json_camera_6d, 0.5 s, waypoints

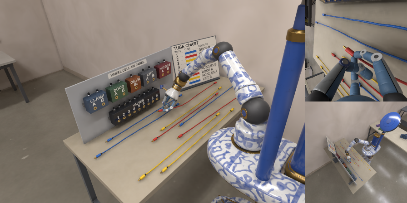R 67 49 1355, -52 84 14, 71 34 62, 14, tips 0 28 100, 6 -1 141, -12 0 144. Base. Camera 814, -9 -85 -51
{"arm": {"position": [0.067, 0.049, 1.355], "rotation": [-0.474, -0.419, 0.775, 0.710, 0.339, 0.618], "gripper": 0.014, "thumb": [0.000, 0.028, 0.100], "index": [0.006, -0.001, 0.141], "middle": [-0.012, 0.000, 0.144]}, "base": [0.000, 0.000, 0.000]}

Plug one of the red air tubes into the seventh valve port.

{"arm": {"position": [0.067, 0.028, 1.335], "rotation": [-0.130, -0.497, 0.858, 0.805, 0.452, 0.384], "gripper": 0.012, "thumb": [0.000, 0.028, 0.101], "index": [-0.009, -0.004, 0.132], "middle": [0.004, -0.001, 0.136]}, "base": [0.000, 0.000, 0.000]}
